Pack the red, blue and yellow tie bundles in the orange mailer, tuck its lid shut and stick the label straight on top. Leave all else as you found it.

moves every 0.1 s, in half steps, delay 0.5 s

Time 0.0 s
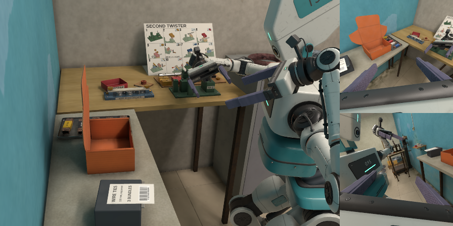C526 R548619554521514403411543487128e600625651 L551589469430551551547479586128e597608382

hold
R500496500 L500496500
R500486500e500486500 L500486500e500486500
R500472500e500470500 L500472500e496472499
R500460500e500458500 L500460500e498460500
R500452500e498456500 L500452500e508450499
R500448500e498456500 L500448500e513446498
R500450500e498456500 L500452500e508450499
R500456500e500458500 L500456500e502458500
R500460500e500460500 L500460500e498460500
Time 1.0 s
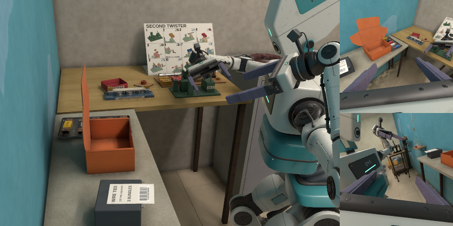C526 R548614554521514403411543487128e600621651 L551584469430551551547479586128e598605382

R500462500e500460500 L500460500e498462500
R500462500e500460500 L500462500e498462500
R500464500e502462500 L500464500e496464499
R500462500e500462500 L500462500e498462500
R500462500e500460500 L500460500e500460500
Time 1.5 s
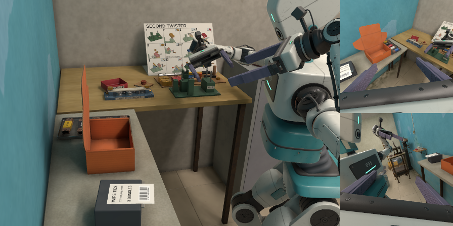C526 R548601554521514403411543487128e599609651 L551571469431551551547479586128e600592382

R500462500e500460500 L500462500e498462500
R500470500e502462500 L500470500e487470502
R500482500e502472500 L500482500e482484501
hold
hold
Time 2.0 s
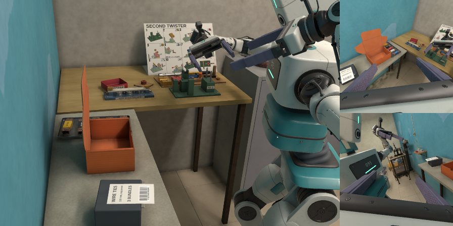C526 R548590554521514403411543487128e600599651 L551561469430551551547479586128e600581382

hold
hold
hold
L491526507490516498460
L479554515478534496460
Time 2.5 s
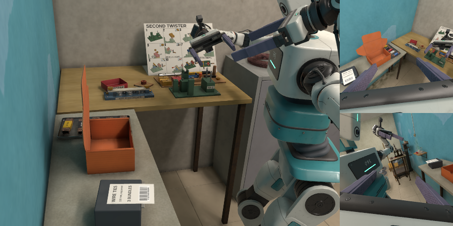C526 R548585554521514403411543487128e600591651 L551555469430551551547479586128e597575382

L470574519471546493460
L469582517469552493500
L475572514473546493500
L482556511476536496460
L484546509478530498460e584402486
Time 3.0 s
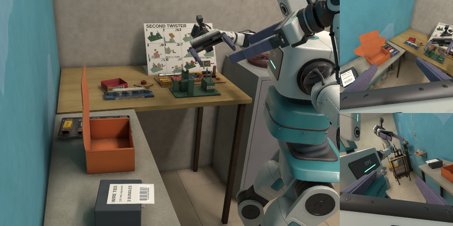C526 R548585554521514403410543487128e600591651 L550559470435554554554483582128e595577382

L483546507480530499460e598362499
L481548507480530497460
L478546508480530497460
L480548509480532497460
L478560510476540496500e459400548
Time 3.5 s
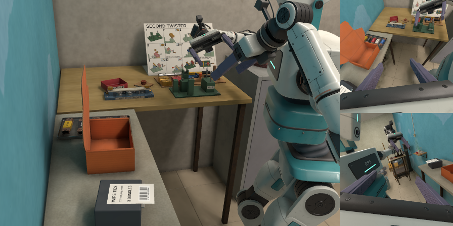C526 R548585554521514403411543487128e600591651 L543578474463572559583496556088e592580383

L470576511470550495500e431386571
L469584525468552495500e402402586
L474584542470548495500
L489566551480534497500e408468575
L499540551492516499500e440494542
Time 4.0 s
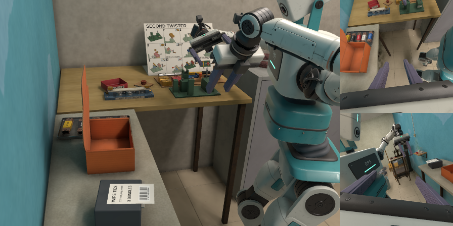C526 R548585554521514403411543487128e600591651 L538592476483584552596501529044e602549387

L504516533e471504515
L502504513
hold
hold
hold
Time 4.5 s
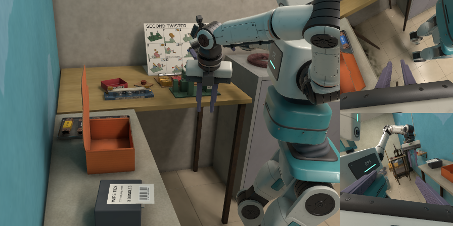C526 R548585554521514403411543487128e600591651 L532612485506594532599498489029e578527408

B505500505
B517500517
B533501532
R492502498 B546502545
B554503553
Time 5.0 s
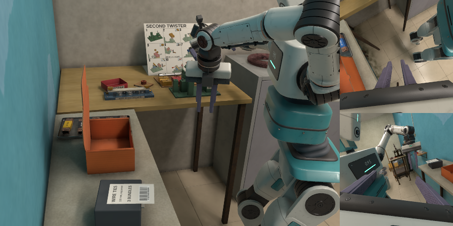C526 R548585554521514403411543487128e600591651 L532613488505594532599498489029e574528410

L501500498 B557503556
R501500498 B556503555
B550502550
B540501540
B527501526
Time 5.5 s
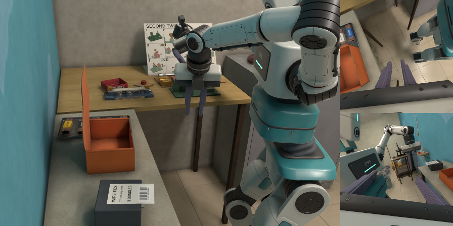C526 R529585546531514406412543478128e576591649 L520613479502594533600498500029e571528407

B511501511
R504498504 L503498504
L503498504
hold
R496502498
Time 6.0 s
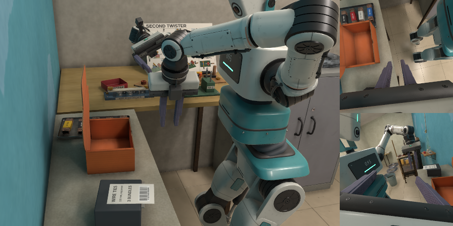C526 R498585528548514413418543462128e523591637 L502613460496594533598498518029e565528398

hold
hold
hold
hold
hold
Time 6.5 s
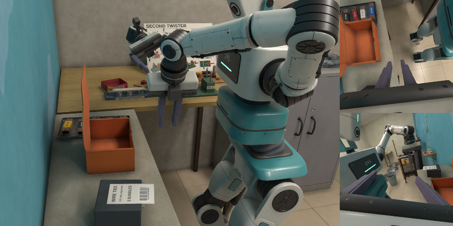C526 R497585527549514414418543461128e518591635 L502613460495594533598498519029e565528397

L500498496
L497494489499496502500
L494488481501494503500
L496484473501492503500
L495480466500488504500
L494476459500486504500
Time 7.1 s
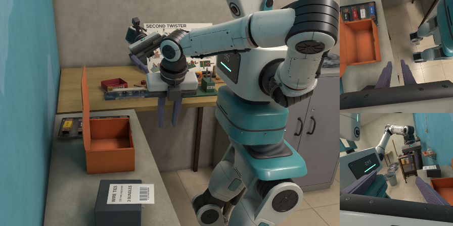C526 R497585527549514414418543461128e518591635 L502613459495594533598498519029e565528397

L495472453502486505500e543506486
L495468448501484507500
L499466445503482508500
L502468443505480507500
L505470442508480506500
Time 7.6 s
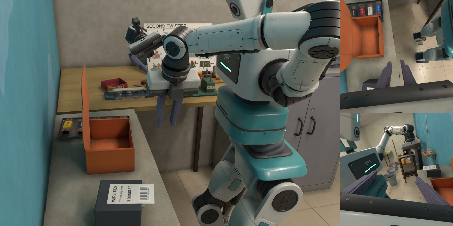C526 R497585527549514414418543461128e518591635 L500609453490594532596501526029e570529395

L509470444509482505500e552534482
L512472446509482505500
L512474450511482505500
L514480455515484505500
L513486462516488504500
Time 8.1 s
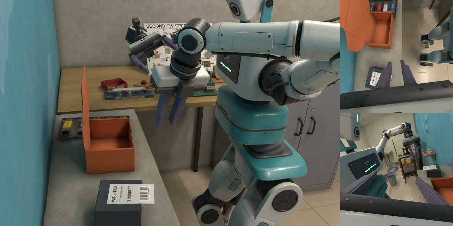C526 R497585527549514414418543461128e518591635 L500599436477591534590506544029e587536388

L513490471516492504500
L510494480517494502500
L507496490517496502500e499568484
L503500499515500501500e486572484
L498500508515506501500e474570485
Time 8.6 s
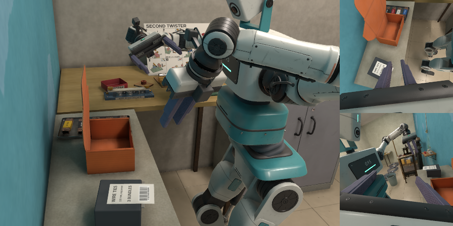C526 R497585527549514414418543461128e518591635 L503593424467585541582504557029e597548383

L495500518514510498500e464566491
Re499498502 L494500526510512498500e450558492
L489498530508514497500e443550493
L485494537505516498500e434542498
L484494541502518496500e425532502
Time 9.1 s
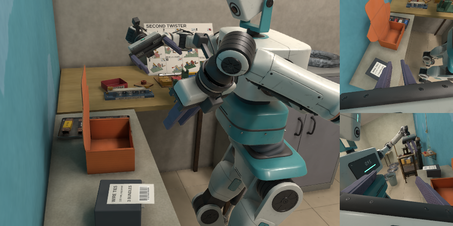C526 R497585527548514414418543461128e518591635 L505592421464577553580497559029e599567378

L482492545497518496500e423518506
L484488545496518495500e419506510
L486488545491518495500e424498513
L486486545487518498500e427488516
Re500504500 L488484541485516499500e435476518
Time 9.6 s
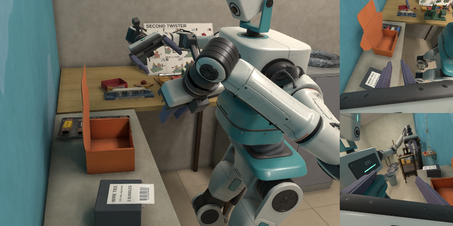C526 R497585527549514414418543461128e518590635 L502591429473573563587491548029e585582376

L490482537483516498500e436468519
L492482534483514498500e440466521
L493482532482510500500e450462524
L495484527479508501500e454462524
L496484521481508502500e461462523
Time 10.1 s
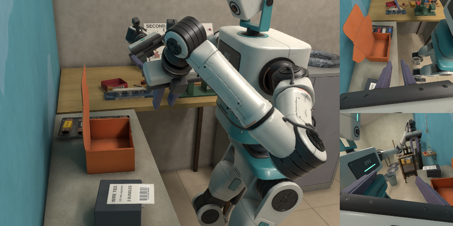C526 R497585527549514414418543461128e518590635 L498588441487579560594491533029e563583379

L495484518484508501500e469466520
L497486514484506501500e474464520
L498488513486504502500e480470517
L497490510488502501500e487480512
L499492506492500503500
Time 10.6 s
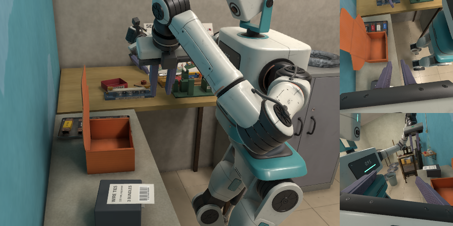C526 R497585527549514414418543461128e518591635 L496583450494589545597495522029e546572387

L500494504495500502500
hold
L500500500498500499500
hold
hold
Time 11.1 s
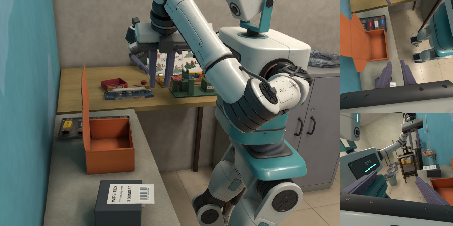C526 R497585527549514414418543461128e518591635 L495580453495594534598499520029e541565390

R479520503504500506460 L485504499e502492501
R455540504510500512460 L467510494e501486503
R436558506515500519460 L451518491e500482504
R425570507518500523460 L438522489e495478509
R418576507519500523460 L432522488e488482514
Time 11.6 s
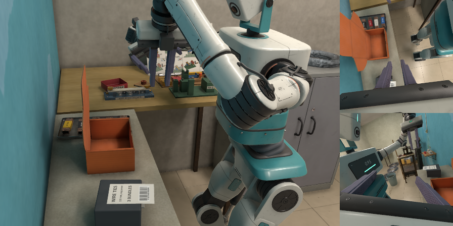C526 R497585527549514414418543461128e518591635 L495579454494595532598499520029e540564391

R416576506521500524460 L430522487e479492519
R415574508520500526480 L429524486
R415574508519502525500 L429524486
R415576508519502523500 L429524489
R415574508521500524500 L429524489501500503500
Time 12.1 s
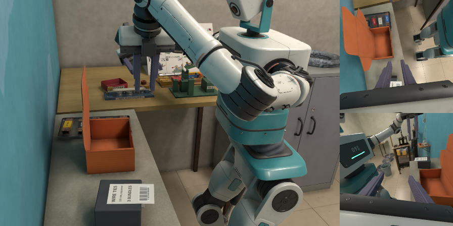C526 R480601529545533417412533466058e509593627 L482584451495595532598499519029e539559394

R415574508520500526500 L430524487
R414574510520502526500 L430524487
R414572510519502525500 L434522489
R417568509517502524500 L440520490
R434556507515502519500 L453516492
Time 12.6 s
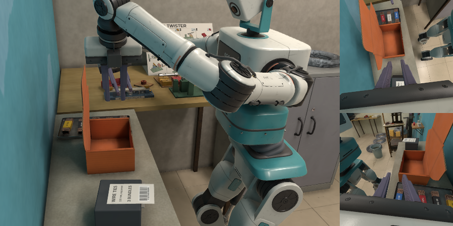C526 R459619531536555424407520470038e501593618 L464590448495595532598499519029e531559400

R453540505512502515500 L467510494
R474520502
R492504503503500504500 L496500498
L498500499500500500500
L500500500
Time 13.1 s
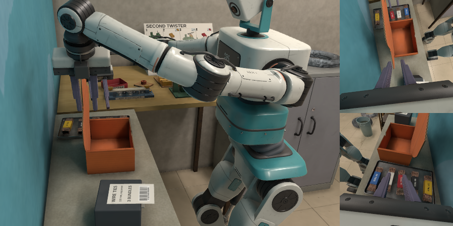C526 R436639533522573435404504472038e493593604 L447596445495594533598499519029e521559413

hold
hold
R503518490
R505536485
R505538487500498500500
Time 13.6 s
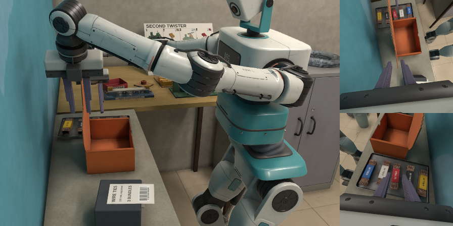C526 R432642534518577438404500472038e491592600 L444597444494594533598499519029e518559418

R501530494500498500462
R501520498
R500510500
R500504500
hold
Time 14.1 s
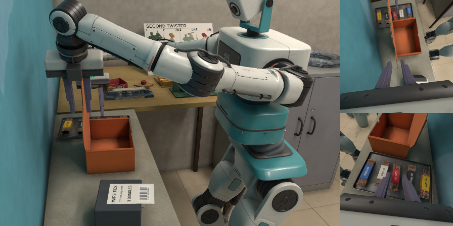C526 R433647532518577438404500472038e491594599 L444597444494594533598499519029e518559418

hold
hold
hold
hold
R502474501
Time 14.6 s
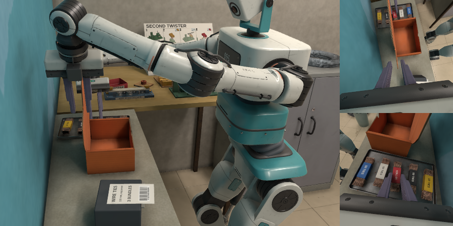C526 R433650531519577439404500472027e491596598 L444597444494594533598499519029e518559418

R509444500500502500500
R530422498
R556418495497504501500 L500498500
R573422485498504499500e531476567
R575434468498504499500
R558458435499504497500
R538480407499504497500
R525494394
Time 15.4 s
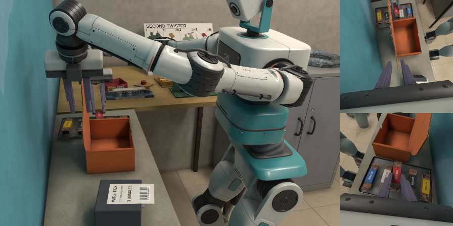C526 R437639531517577439404500473027e492593603 L444597444494594533598499519029e518559418

R521498392499504502500
R521502394499506502500
R519512397
R514544420498502499500
R510576445
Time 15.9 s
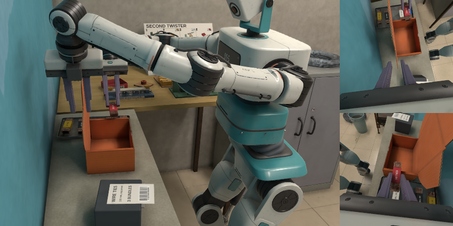C526 R452627515515577438403501477027e495589611 L444596444494594533598499519029e518559418

R504588471
R503582486
R502560496
R500538500500502500511
R500520500
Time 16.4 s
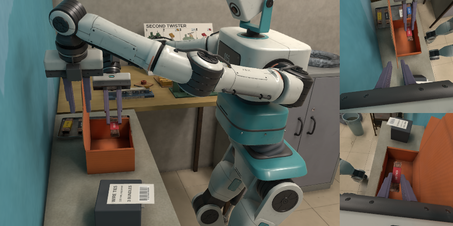C526 R457633490513577438402501480027e489591595 L444597444494594533598499519029e518559418

R500510500
hold
hold
hold
hold
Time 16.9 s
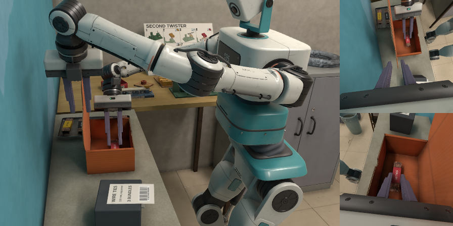C526 R458650487512577437402501481027e490600592 L444596444494594533598499519029e518559418

hold
R499474506e496480507
R496446516
R493426537
R489422557
R486426571
R485440582
